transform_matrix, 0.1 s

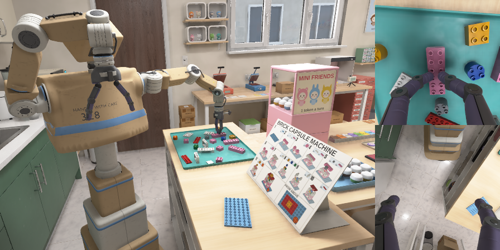R 342 -56 418, 0 0 -100, 0 100 0, 126, tips 0 -74 146, 0 74 147. L 12 762 40, 0 0 -100, 94 -34 0, 6, tips 0 9 147, 0 -14 147. Base. Camera 1116 -324 629, -76 57 -33, 61 79 -4
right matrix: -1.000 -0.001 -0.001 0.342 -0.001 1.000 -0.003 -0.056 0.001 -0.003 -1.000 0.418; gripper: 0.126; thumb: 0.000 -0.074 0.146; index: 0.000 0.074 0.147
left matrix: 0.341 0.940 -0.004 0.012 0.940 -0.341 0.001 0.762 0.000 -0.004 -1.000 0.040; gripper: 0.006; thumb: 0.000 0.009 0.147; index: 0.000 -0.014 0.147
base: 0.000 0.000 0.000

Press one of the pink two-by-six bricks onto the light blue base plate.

right matrix: -1.000 0.000 0.000 0.342 0.000 1.000 -0.002 -0.055 0.000 -0.002 -1.000 0.418
left matrix: 0.341 0.940 -0.005 0.011 0.940 -0.341 0.001 0.762 0.000 -0.005 -1.000 0.040; gripper: 0.000; thumb: 0.000 -0.002 0.141; index: 0.000 0.006 0.138
